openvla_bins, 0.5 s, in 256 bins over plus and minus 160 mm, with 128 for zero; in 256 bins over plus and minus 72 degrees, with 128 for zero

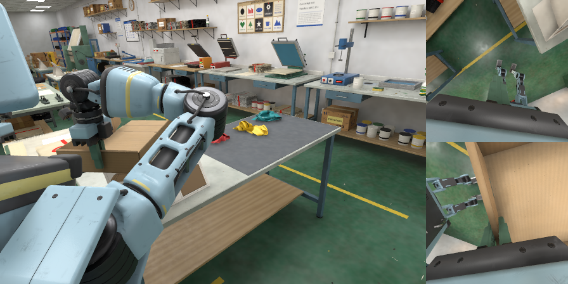R -304 56 700, 5 91 40, 14 -40 90, 9. L -629 65 767, 5 94 34, 99 0 -16, 0. Base. Camera 1474, -5 -92 -40

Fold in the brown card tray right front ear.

128 128 128 128 128 128 0 128 128 128 128 128 128 0 122 99 131
